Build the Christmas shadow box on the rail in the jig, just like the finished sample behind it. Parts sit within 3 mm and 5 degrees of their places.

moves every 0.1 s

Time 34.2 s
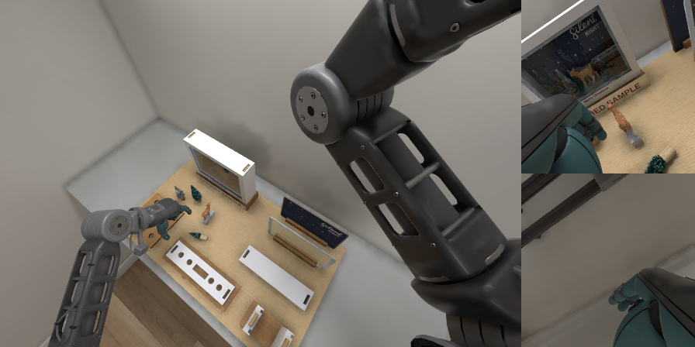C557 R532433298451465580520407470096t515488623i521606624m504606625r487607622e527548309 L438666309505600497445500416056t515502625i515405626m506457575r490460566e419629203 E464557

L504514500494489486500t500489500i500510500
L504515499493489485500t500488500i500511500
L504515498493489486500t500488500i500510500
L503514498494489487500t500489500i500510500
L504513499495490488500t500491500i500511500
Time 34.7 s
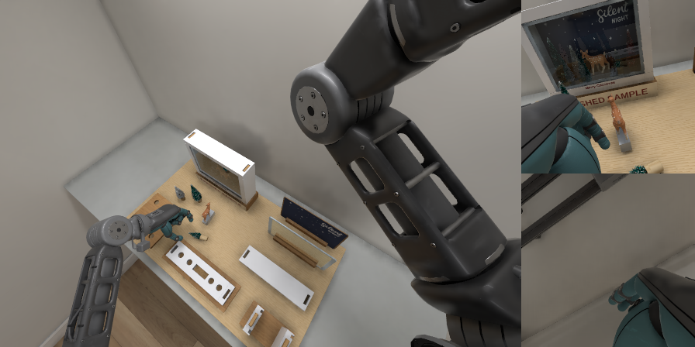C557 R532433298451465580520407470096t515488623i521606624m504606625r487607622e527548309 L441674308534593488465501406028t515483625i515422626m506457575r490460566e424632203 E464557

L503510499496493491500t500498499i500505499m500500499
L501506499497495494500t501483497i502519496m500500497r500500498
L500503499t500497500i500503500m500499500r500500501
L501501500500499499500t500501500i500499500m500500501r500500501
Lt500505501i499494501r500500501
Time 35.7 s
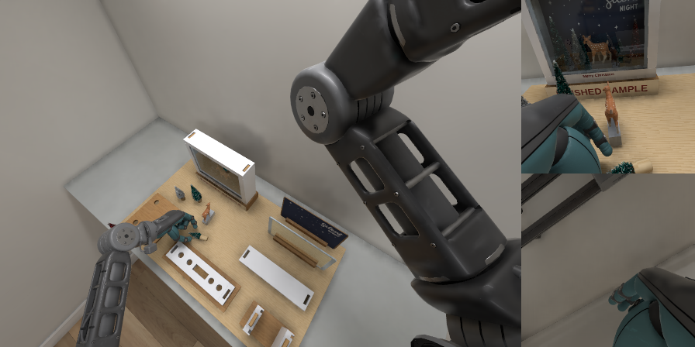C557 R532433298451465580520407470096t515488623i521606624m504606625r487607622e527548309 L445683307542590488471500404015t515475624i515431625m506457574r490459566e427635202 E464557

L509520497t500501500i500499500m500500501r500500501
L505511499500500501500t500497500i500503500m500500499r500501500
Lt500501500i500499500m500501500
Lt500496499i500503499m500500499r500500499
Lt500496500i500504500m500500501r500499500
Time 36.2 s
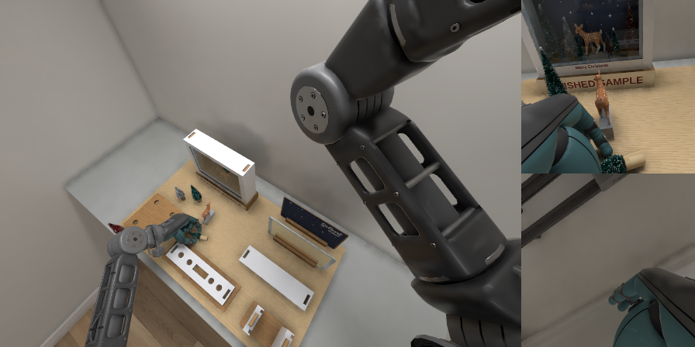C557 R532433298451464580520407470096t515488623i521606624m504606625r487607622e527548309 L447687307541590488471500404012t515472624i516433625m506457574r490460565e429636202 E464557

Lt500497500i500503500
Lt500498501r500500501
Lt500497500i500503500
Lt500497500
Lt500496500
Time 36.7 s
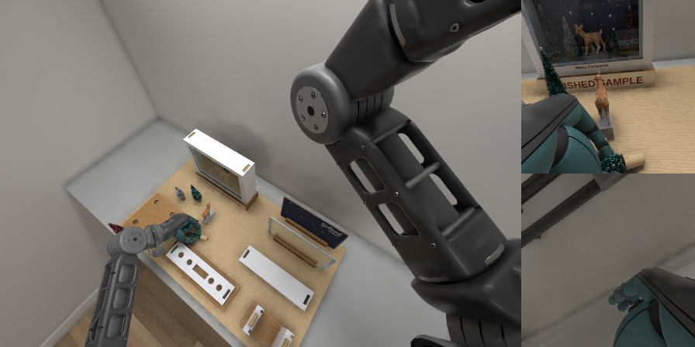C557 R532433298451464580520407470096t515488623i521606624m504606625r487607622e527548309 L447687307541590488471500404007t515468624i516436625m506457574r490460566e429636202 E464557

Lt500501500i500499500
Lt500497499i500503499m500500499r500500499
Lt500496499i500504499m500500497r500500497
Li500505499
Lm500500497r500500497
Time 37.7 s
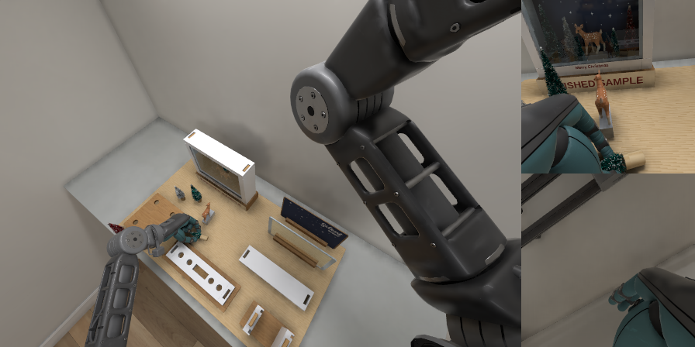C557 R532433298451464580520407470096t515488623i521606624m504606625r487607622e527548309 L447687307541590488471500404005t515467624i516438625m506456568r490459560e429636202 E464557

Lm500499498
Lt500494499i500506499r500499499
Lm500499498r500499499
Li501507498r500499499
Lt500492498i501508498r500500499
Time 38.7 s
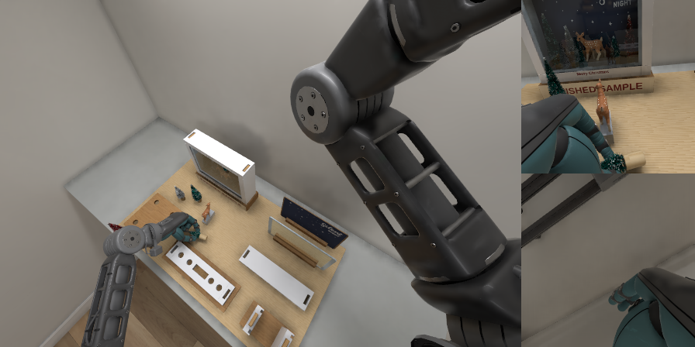C557 R532433298451464580520407470096t515488623i521606624m504606625r487607622e527548309 L447683306541590488472500404005t515467625i515438626m506455564r490457557e428636201 E464557

L509483483505503507500
L515486473507504511500r500500499
L517487468508505513500t501489497i501510497
L519488466509506514500t502488497i502511497
L519488467510506514500
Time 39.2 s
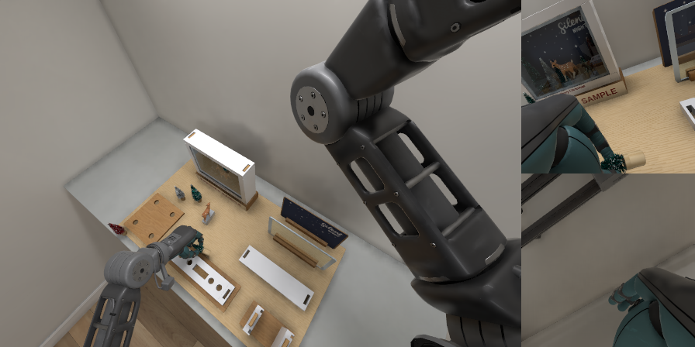C557 R532433298451465580520407470096t515488623i521606624m504606625r487607622e527548309 L453675293521598498464506407005t515467624i515438625m507455563r490457556e424639184 E464557

L518489468509506514500
L517490471509506514500t501488496
L514492476509506514500
L512493480509506514500
L510495484509506515500
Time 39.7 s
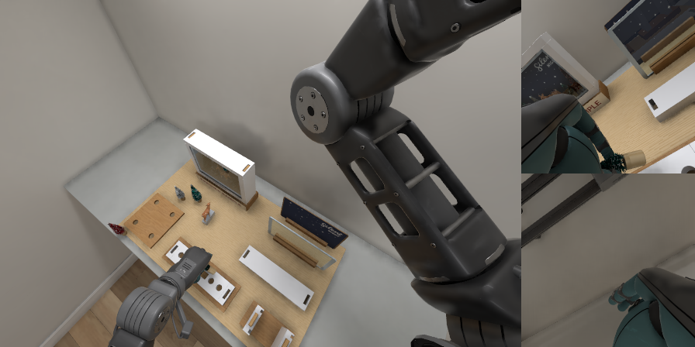C557 R532433298451464580520407470096t515488623i521606624m504606625r487607622e527548309 L460670278492598517450511414004t515466624i516438626m507455563r490457556e423639167 E464557

L508497487510506515500
L506498491510506514500
L504499493509505514500
L504499494509505515500
L504500494509506515500
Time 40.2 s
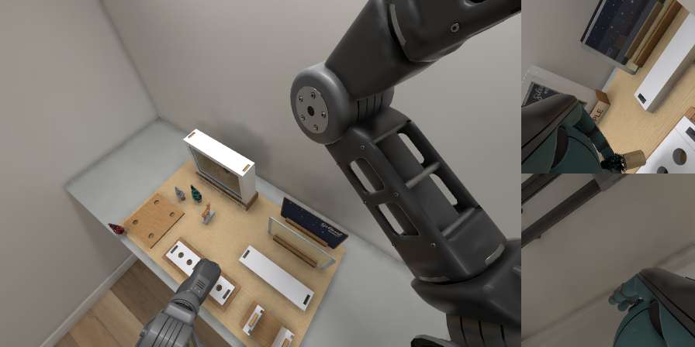C557 R532433298451465580520407470096t515488623i521606624m504606625r487607622e527548309 L462669274469588536438510422004t515466624i516438626m507455563r490457556e424639159 E464557

L503500494509506515500
L504500494510506514500
L504500494510505514500
L504500494509505515500
L503500495509506515500
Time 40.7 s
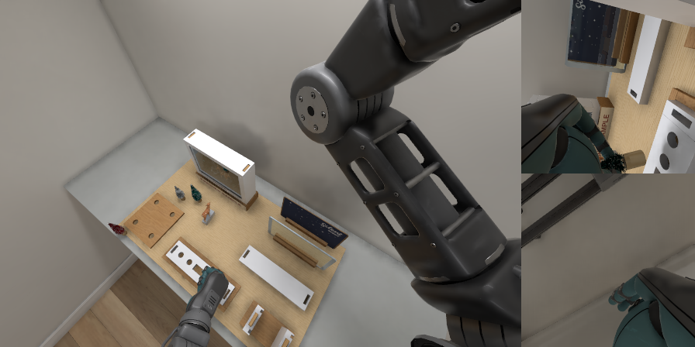C557 R532433298451465580520407470096t515488623i521606624m504606625r487607622e527548309 L463668272454571553429506430004t515466624i516438626m507455563r490457556e426638151 E464557

L503501494509506514500
L502501494509505513500
L503502495508504512500
L502507497505503508500
L501512499503502504500
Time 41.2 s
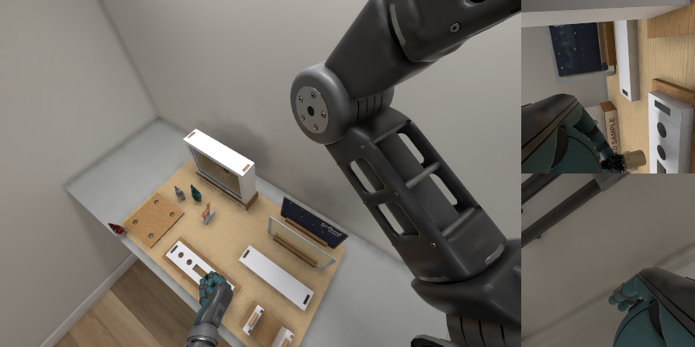C557 R532433298451465580520407470096t515488623i521606624m504606625r487607622e527548309 L465669270445551567422499437004t515466624i516438626m507455563r490457556e429638145 E464557

L500509500
hold
hold
hold
L500501500
L500504500
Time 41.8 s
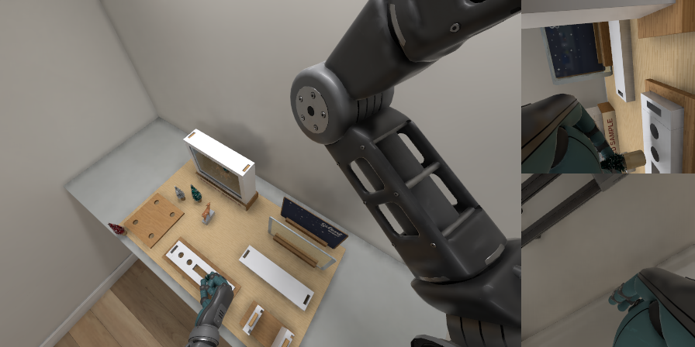C557 R532433298451464580520407470096t515488623i521606624m504606625r487607622e527548309 L465671270445550567422499437004t515466624i516438626m507455563r490457556e430638144 E464557

L500506500
L500506500
L500505501
L500505501
L500506500
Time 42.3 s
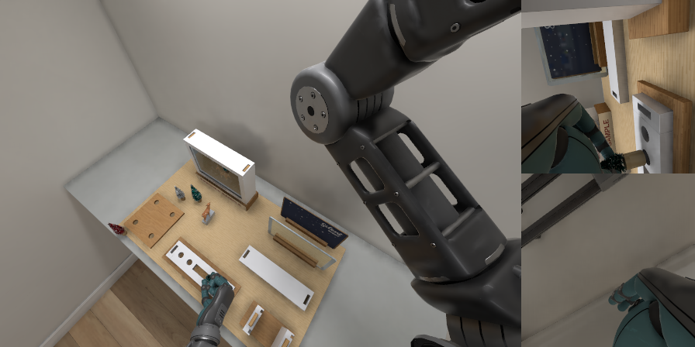C557 R532433298451464580520407470096t515488623i521606624m504606625r487607622e527548309 L465674270445550567422499437004t515466624i516438626m507455563r490457556e431638144 E464557

L499506500t502489497
L499506500
L500505500
L501505500
L500505500
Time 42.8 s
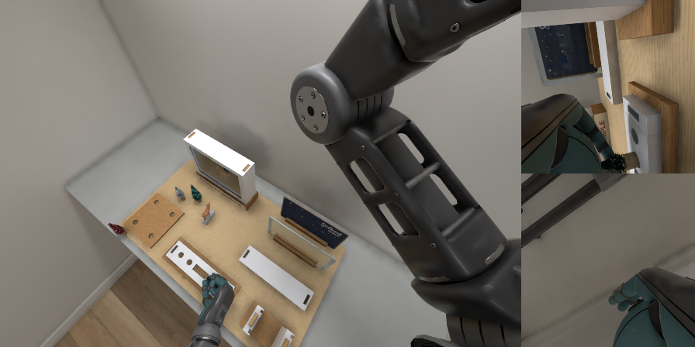C557 R532433298451464580520407470096t515488623i521606624m504606625r487607622e527548309 L465677270445550567422499437005t515467624i516439625m507455563r490457556e433639143 E464557

L500505500
hold
L500500500
hold
hold
hold
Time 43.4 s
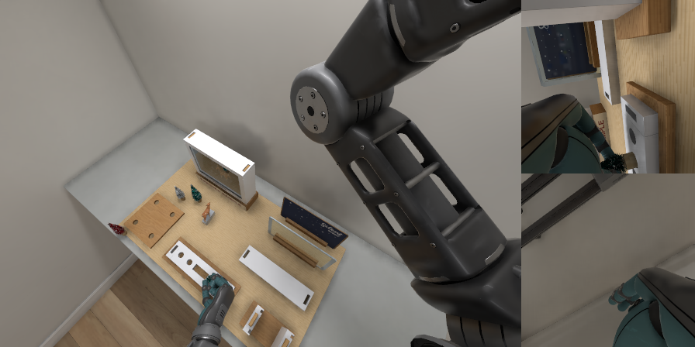C557 R532433298451464580520407470096t515488623i521606624m504606625r487607622e527548309 L464678270445550567422499437005t515467624i516439625m507455563r490457556e433639143 E464557

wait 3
Lt501495499i501505499
Lt500501500i500499500
Lt500502500i500498500
Lt500504500i499496500
Lt500509500i499491500m500501503r500501503
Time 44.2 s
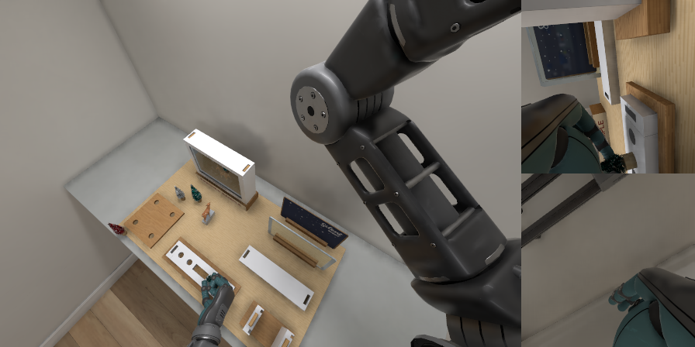C557 R532433298451464580520407470096t515488623i521606624m504606625r487607622e527548309 L464678270445550567422499437008t515469625i516436626m507455563r490457556e433639143 E464557

L501500500i499493500m500502504r500501505
Lt500505500i500496500m500501507r500501505
Lm500501507r500501505
Lm500500506r500501505
Lm500499503r500501504
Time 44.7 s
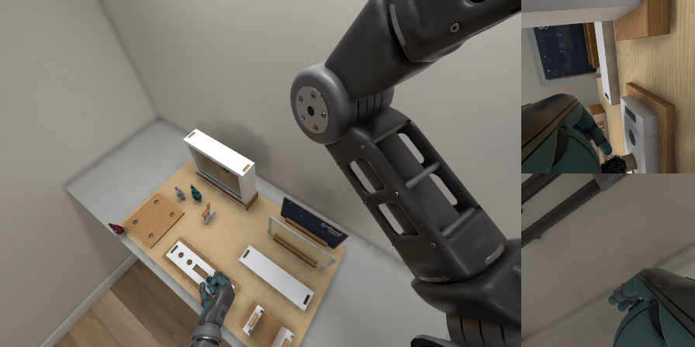C557 R532433298451464580520407470096t515488623i521606624m504606625r487607622e527548309 L465678270445550567422499437018t515477625i515429626m507457572r490459563e433639143 E464557

L504495494m500500502r500501503
L511489485t501497500i500502500m500499502
L508485474t501494500i500506500
L496483464t500494500
L487481465t500494500i500506500
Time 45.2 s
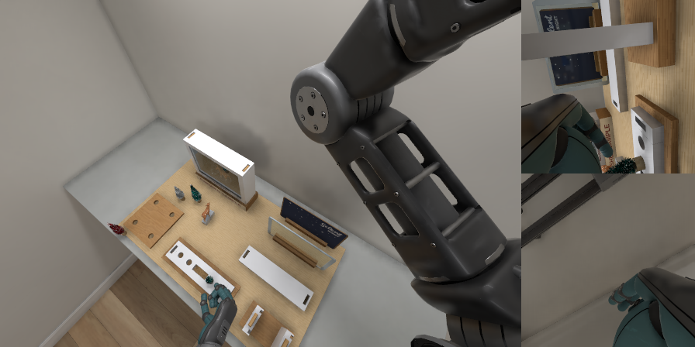C557 R531433298451464580520407470096t515488623i521606624m504606625r487607622e527548309 L467673262446550567422500437013t515473625i515433626m507456574r490460566e432634134 E464557

L487478475t499495500i500506500
L498479497t500495500i500506500
L512484518t500495500i501507500
L519489527t500495500i501507500
L516492523t500495500i501507500
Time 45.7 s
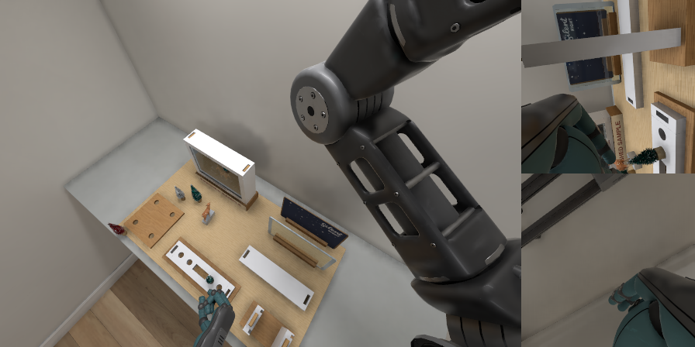C557 R532433298451464580520407470096t515488623i521606624m504606625r487607622e527548309 L467663259446550567422500437001t515465625i516442626m507456575r490460566e430634135 E464557

L509496512t500494499i501507499
L504499505t500494500
L501500501t500495498i501507498m500500499
Lt502481492i504520491m500500497r500500498
Lt501489496i501510497r500500497
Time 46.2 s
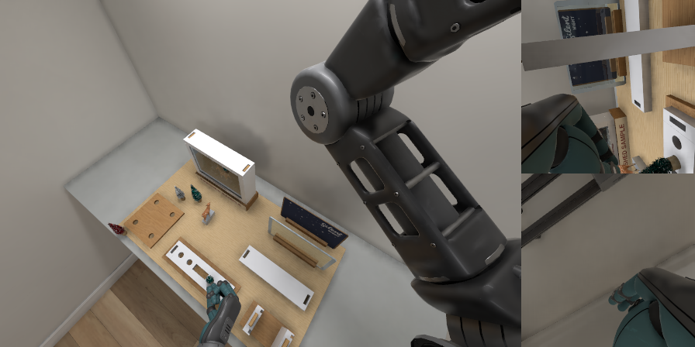C557 R532433298451464580520407470096t515488623i521606624m504606625r487607622e527548309 L470662263445550567422499437000t515460625i517448626m507456574r490460566e432637139 E464557

Lt501492498i501507498m500501499
Lt500507501i500491502m499500512
Lt500525503i502466503m498488535r500500501
Lt498543501i505452500m499458550r500500502
Lt501546498i504460498m501438539r500500503
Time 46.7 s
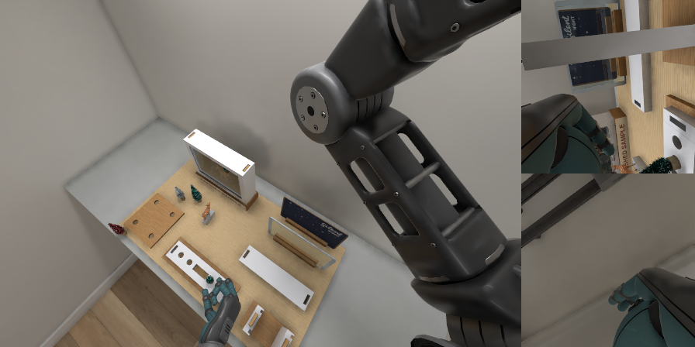C557 R532433298451464580520407470096t515488623i521606624m504606625r487607622e527548309 L470662263445550567422499437033t514481627i518420629m505446607r490460564e432637139 E464557

Lt501532496i505479497
Li504488497
Lm500492499
Lt500498501i501498500m500501500
L497499506499498498500t500486501i500511501m500512500
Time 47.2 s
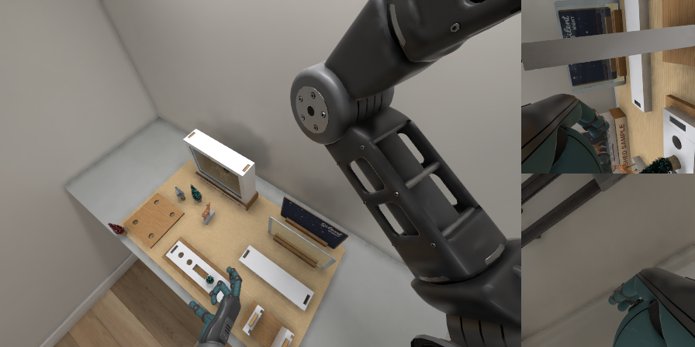C557 R532433298451464580520407470096t515488623i521606624m504606625r487607622e527548309 L470662263445550567422499437096t515512623i524395624m506394625r490460566e432637139 E464557

L493498514498495495500t500484501i500512501
L488497525497492491500t500488501i500512500m500512500
L483496532496489489500t500494500i500510500m500512500
L481495535495488487500t500493499i500511500m500512500
L481495536495488487500t500500498i500511500m500512500
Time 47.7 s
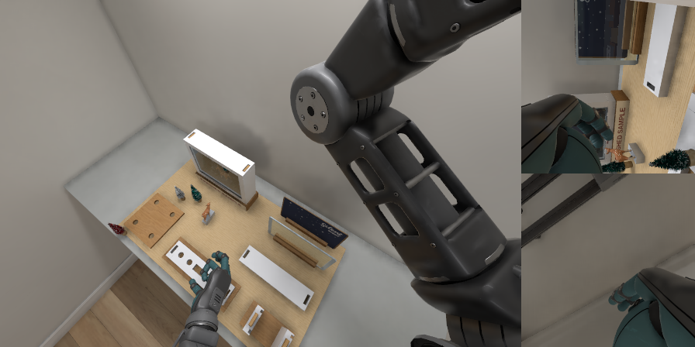C557 R532433298451464580520407470096t515488623i521606624m504606625r487607622e527548309 L464661274445561557432506427068t515495626i524412626m506412625r490460566e435643153 E464557

L481495536495488487500t500493499i500511500m500512500
L481495536496488487500t500491500i500505500m500505500
L481495536496488487500t500490500i500505500m500505500
L480496536495488487500t500500499i500502500m500502500
L480496537495488487500t501490498i499509498m500508498r500500499
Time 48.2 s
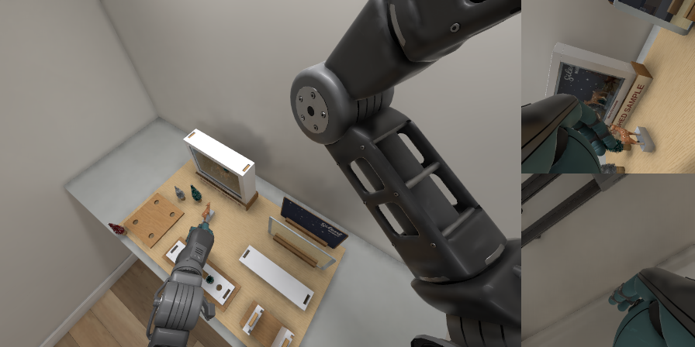C557 R532433298451464580520407470096t515488623i521606624m504606625r487607622e527548309 L454659293451579538453513413045t515485625i524424626m506425625r490460566e440647175 E464557

L480496536495488487500t500496500i500502500m500501500r500500501e503496543
L480496536495488487500m500499500r500500501e492489543
L479495536496488487500t500490499i500503500m500503500r500500499e482483542
L480495536496487487500t499500500i500499500m500498500r500500499e479479541
L480496535495488487500t500501500i500498500e480476540
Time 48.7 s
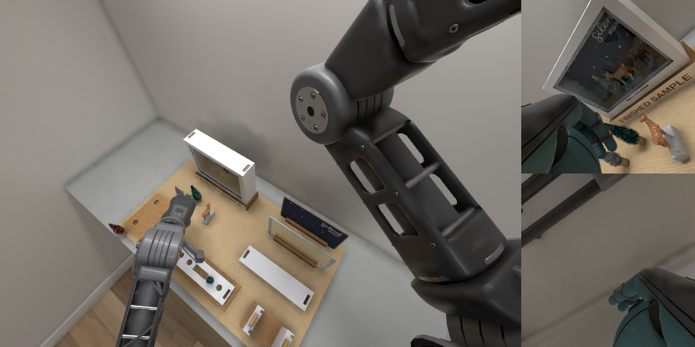C557 R532433298451464580520407470096t515488623i521606624m504606625r487607622e527549309 L443657314467593518480512403031t515475624i523430625m506430625r490460565e435641198 E464557

L480496536495488487500r500500501e483473539
L479496536496488487500e485470537
L479496536496488487500e492471536
L478496535496488487500e502474537
L481499533496488488500
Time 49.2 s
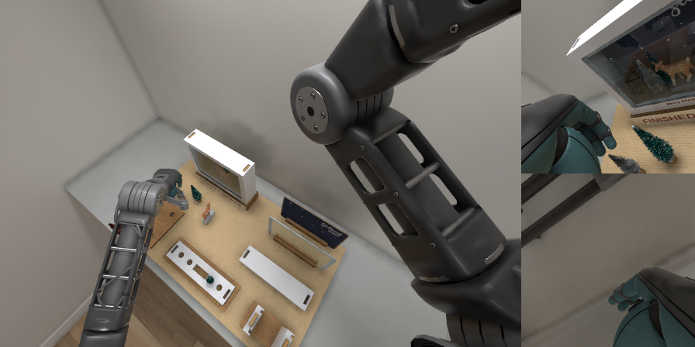C557 R532433298451464580520407470096t515488623i521606624m504606625r487607622e527549309 L433656333489599504505505400039t515480624i523426625m506426625r490460566e430626219 E464557

L483504530496490489500
L488510521498493492500
L494516510499496497500
L498516501
hold
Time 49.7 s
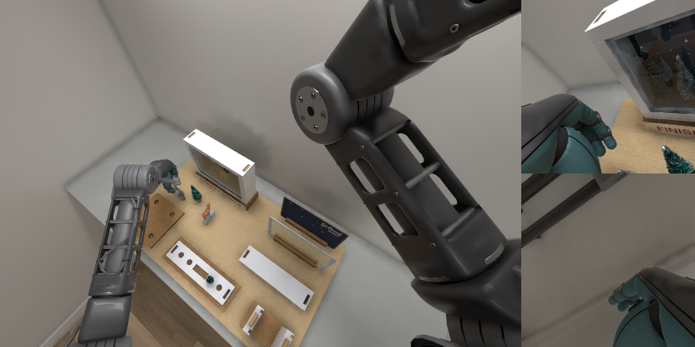C557 R532433298451465580520407470096t515488623i521606624m504606625r487607622e527548309 L429661342500600499516499401039t515480624i523426625m506426625r490460566e435619229 E464557

L499501500
hold
hold
L500507500
L500518500t500498500i500501500m500501500
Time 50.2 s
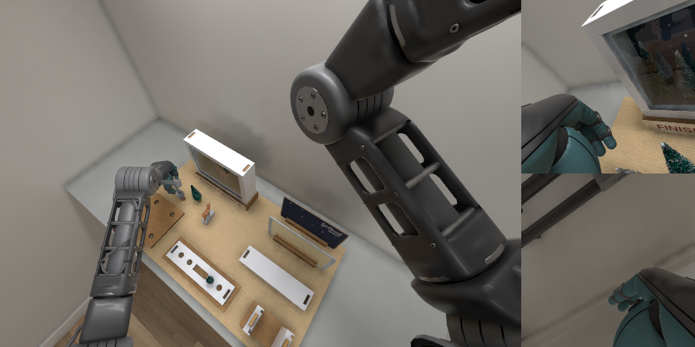C557 R532433298451464580520407470096t515488623i521606624m504606625r487607622e527548309 L428663342500600499516499401039t515480624i523426625m506426625r490460566e435619229 E464557

L500527500t500497500
L500530500t500493499i500503499m500503499r500500498
L500528500t500496500i500505500m500504500r500500499e501501500
L501522500t500497500r500500501e498498501
L499513500t500499501i500503501m500503501r500500501e498498501
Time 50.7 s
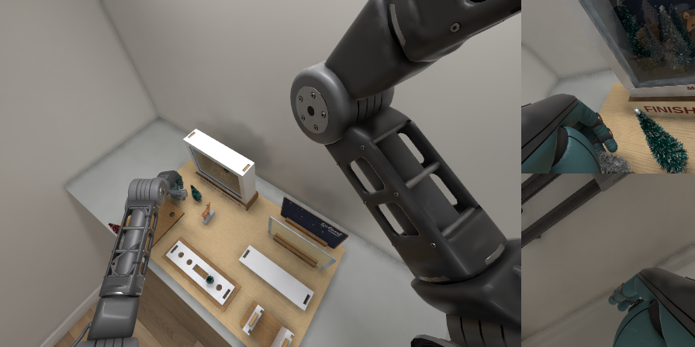C557 R532433298451464580520407470096t515488623i521606624m504606625r487607622e527548309 L428677342499600499516499401028t515474624i523431625m506430625r490460566e436620229 E464557

Lt500501500i501500500m500500501
L500501500t500495499i500503499m500502499r500500499
Lt500499500i500501500m500501500r500500499
Lt500495499i499503499m500503499
Lt500498501i500504501m500504501r500500501
Lt500497500i500504500m500504500r500500501
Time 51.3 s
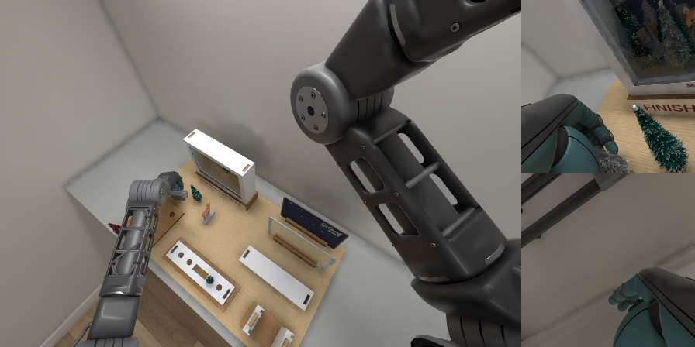C557 R532433298451464580520407470096t515488623i521606624m504606625r487607622e527548309 L428678342500600499516499401020t516470624i523435625m506434625r490460566e436620229 E464557

Li500504500m500504500
Lt499496500i500506500m500505500
Lt500501500i500501500m500505500
Lt500501500m500505500
Lt501496499i500502499m500501499r500500499
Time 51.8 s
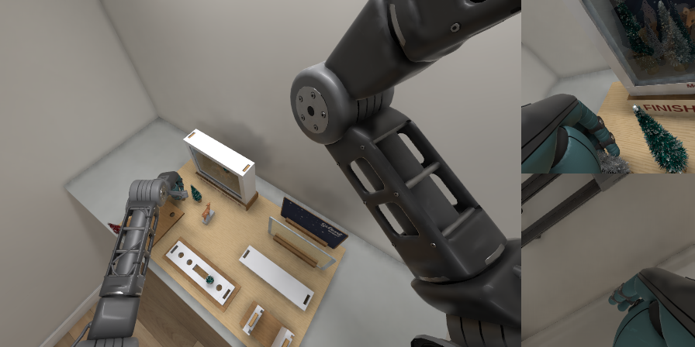C557 R532433298451464580520407470096t515488623i521606624m504606625r487607622e527548309 L428677342500600499516499401018t515472625i524438626m506440626r490460566e436620229 E464557

Lt501489498i499505499m500501499r500500497
hold
Lt500493498i499504499r500500497
Lt500493498m500503498r500500497
hold
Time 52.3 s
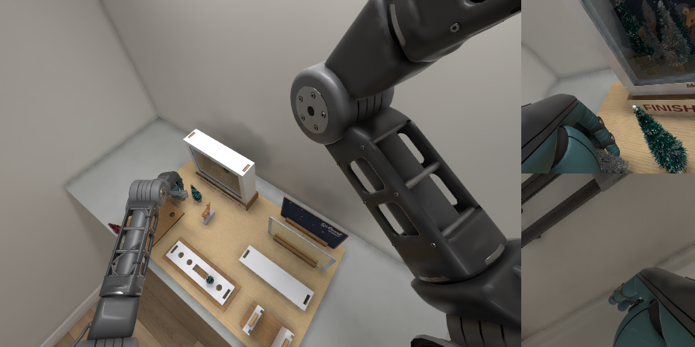C557 R532433298451464580520407470096t515488623i521606624m504606625r487607622e527548309 L428677342500600499516499401015t515469624i524438626m506438625r490460562e436620229 E464557

Lr500500497
Lt501492498r500500497
L500495500
L500486500i499505498r500499497
L502482493
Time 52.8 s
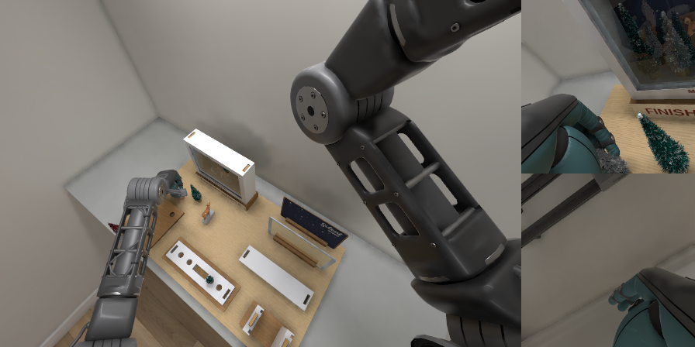C557 R532433298451464580520407470096t515488623i521606624m504606625r487607622e527548309 L428674342500600499516499401015t515469624i523439625m507438625r490459558e435619229 E464557

L505485482
L509491468t501491497r500499499
L513493458t501490497m499504499
L515495452t501489497i499506499r500499499
L515495450i499506498r500499499
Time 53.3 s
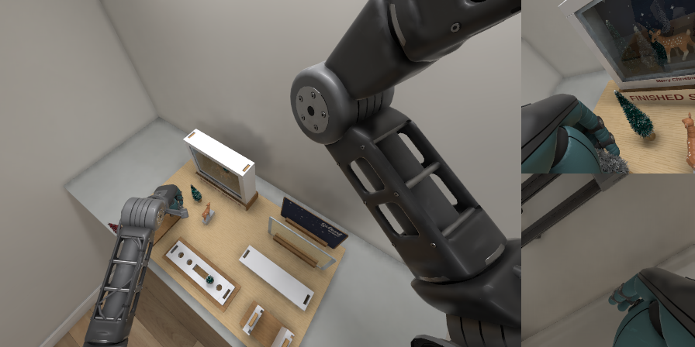C557 R532433298451465580520407471096t515488623i521606624m504606625r487607622e527548309 L434669322499600500516500401015t515468624i523438626m506438625r490458556e429631211 E464557

L515495450e488516456
L515495450t501490497i499507498
L515495450
L516495451
L514496454
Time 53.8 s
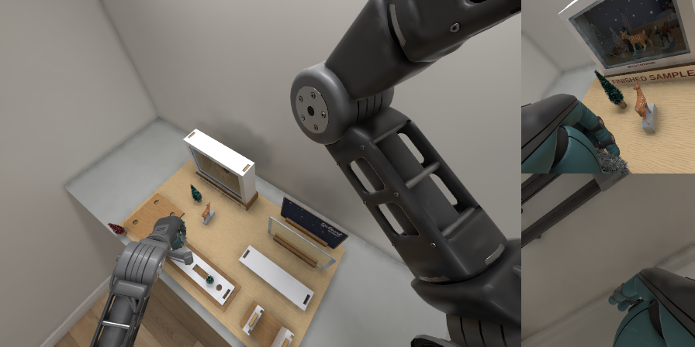C557 R532433298451465580520407471096t515488623i521606624m504606625r487607622e527548309 L442666295499600500516500401015t515468624i523439626m506438625r490457555e424638188 E464557

L512496459
L509501470
L506509483
L502511494
hold
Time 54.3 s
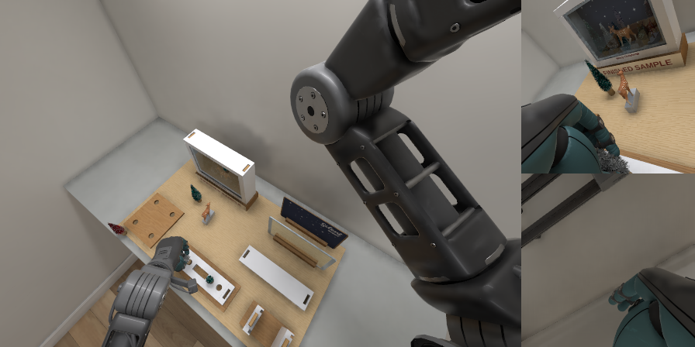C557 R532433298451465580520407470096t515488623i521606624m504606625r487607622e527548309 L445668284499600499516499401015t515468624i523439626m506438625r490457555e423639176 E464557

L500501500
L500500500
hold
L500502500
L499504501
L499505501
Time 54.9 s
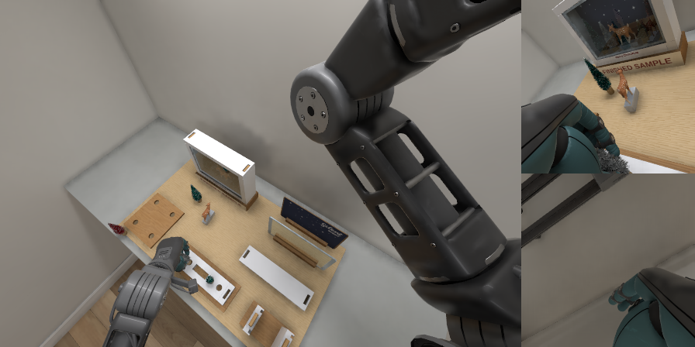C557 R532433298451464580520407470096t515488623i521606624m504606625r487607622e527548309 L445669284499600499516499401015t515468624i523439626m506438625r490457555e424640175 E464557

L500505501
L500506501
L500506500
L500506500
L500506500
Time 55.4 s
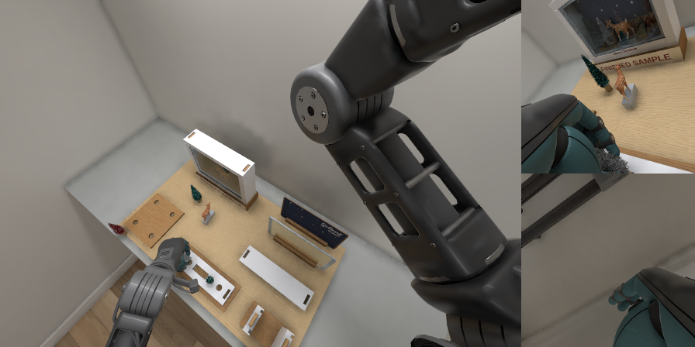C557 R532433298451464580520407470096t515488623i521606624m504606625r487607622e527548309 L445672284499600499516499401015t515468624i523439626m506438625r490457555e424640175 E464557

L500506500
L500505500
L500505500
L500505500t500490497
L500504500
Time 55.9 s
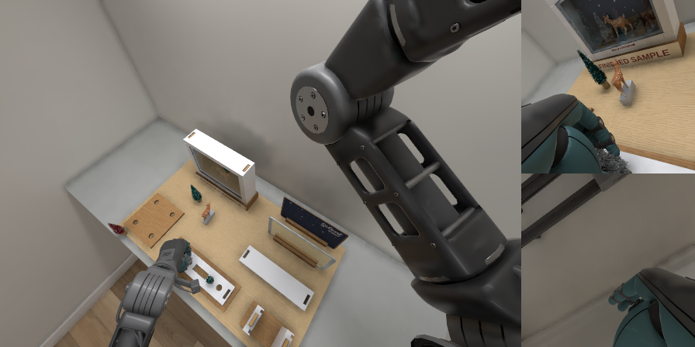C557 R532433298451464580520407470096t515488623i521606624m504606625r487607622e527548309 L445675285499600499516499401015t515468624i523439626m506438625r490457555e425640174 E464557

hold
L500500500
hold
hold
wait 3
Lt500493498i499504498m500503499
